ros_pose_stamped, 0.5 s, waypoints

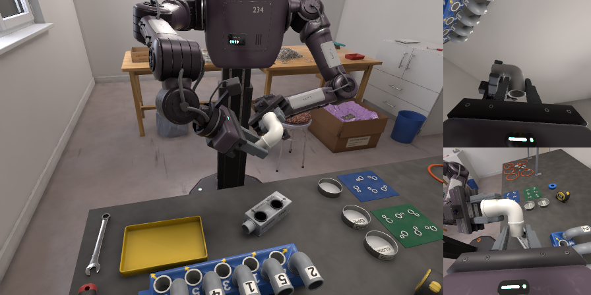R 632 -34 235, -17 81 -57, 99 14 -10, 35. L 590 4 269, 96 -17 23, -4 73 68, 33. Camera 1102 -152 543, -83 6 -55, 6 100 2
right_pose: {position: {x: 0.6322, y: -0.0336, z: 0.2354}, orientation: {x: -0.600, y: -0.651, z: -0.269, w: 0.379}}
right_gripper: {position: 0.0352}
left_pose: {position: {x: 0.5896, y: 0.0043, z: 0.2693}, orientation: {x: 0.284, y: 0.552, z: 0.234, w: 0.748}}
left_gripper: {position: 0.0330}

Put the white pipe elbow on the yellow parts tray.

right_pose: {position: {x: 0.6315, y: -0.0307, z: 0.2334}, orientation: {x: -0.599, y: -0.652, z: -0.268, w: 0.379}}
right_gripper: {position: 0.0003}
left_pose: {position: {x: 0.5895, y: 0.0044, z: 0.2695}, orientation: {x: 0.284, y: 0.553, z: 0.235, w: 0.747}}
left_gripper: {position: 0.0003}
